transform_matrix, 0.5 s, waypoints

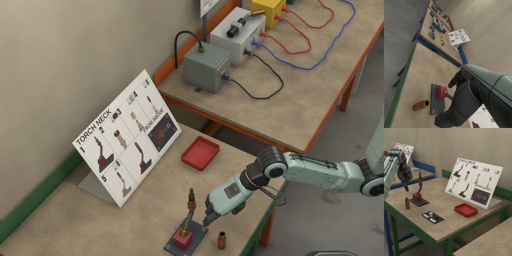R 450 300 167, 23 -7 -97, 54 84 7, 54, tips 20 5 149, 19 105 150, 7 52 90, -13 49 79. Camera 101 1042 1434, 35 -59 -73, -87 -50 -2
matrix: -0.808 0.543 0.229 0.450 0.542 0.837 -0.071 0.300 -0.230 0.066 -0.971 0.167; gripper: 0.054; thumb: 0.020 0.005 0.149; index: 0.019 0.105 0.150; middle: 0.007 0.052 0.090; ring: -0.013 0.049 0.079

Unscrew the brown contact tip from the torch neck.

matrix: -0.651 0.758 0.050 0.515 0.757 0.652 -0.029 0.297 -0.055 0.019 -0.998 0.257; gripper: 0.026; thumb: 0.020 0.024 0.149; index: 0.020 0.084 0.150
